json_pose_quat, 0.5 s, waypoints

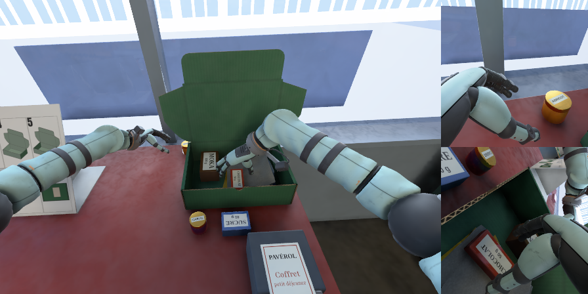R 631 38 853, 23 4 -97, -17 99 0, 77, tips 12 -5 105, 18 83 105, 3 85 106. L 750 298 851, 22 -69 -69, -95 -31 0, 62, tips 13 -2 105, 18 -76 106, 3 -77 105. Base. Head 8 24. Camera 218 14 1277, 78 13 -62, 13 -99 -3
{"right": {"position": [0.631, 0.038, 0.853], "rotation": [0.115, -0.083, 0.990, 0.010], "gripper": 0.077, "thumb": [0.012, -0.005, 0.105], "index": [0.018, 0.083, 0.105], "middle": [0.003, 0.085, 0.106]}, "left": {"position": [0.750, 0.298, 0.851], "rotation": [0.231, 0.743, -0.541, 0.319], "gripper": 0.062, "thumb": [0.013, -0.002, 0.105], "index": [0.018, -0.076, 0.106], "middle": [0.003, -0.077, 0.105]}, "base": [0.000, 0.000, 0.000], "head": [0.139, 0.420]}

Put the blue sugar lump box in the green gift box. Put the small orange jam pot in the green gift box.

{"right": {"position": [0.624, 0.038, 0.900], "rotation": [0.109, -0.085, 0.990, 0.012], "gripper": 0.081, "thumb": [0.012, -0.010, 0.103], "index": [0.018, 0.089, 0.104], "middle": [0.004, 0.089, 0.105]}, "left": {"position": [0.755, 0.288, 0.846], "rotation": [0.234, 0.740, -0.544, 0.318], "thumb": [0.013, -0.003, 0.104], "index": [0.018, -0.079, 0.105], "middle": [0.003, -0.076, 0.105]}}
